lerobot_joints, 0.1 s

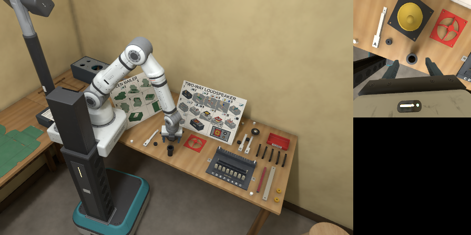R joints 89 35 125 26 26 -130, 106 -409 924, 19 6 -98, 29 -96 0, 72. Torso joints 599. Base. Camera -832 -686 2012, 71 19 -68, 31 -95 5
{"j1.pos": 89.5, "j2.pos": 34.7, "j3.pos": 124.9, "j4.pos": 25.5, "j5.pos": 26.1, "j6.pos": -130.1, "grip.pos": 65, "t1.pos": 599.0, "forward.pos": 0.0, "left.pos": 0.0, "turn_left.pos": 0.0}

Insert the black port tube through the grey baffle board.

{"j1.pos": 89.3, "j2.pos": 35.0, "j3.pos": 124.9, "j4.pos": 25.3, "j5.pos": 25.8, "j6.pos": -129.5, "grip.pos": 65, "t1.pos": 599.0, "forward.pos": 0.0, "left.pos": 0.0, "turn_left.pos": 0.0}
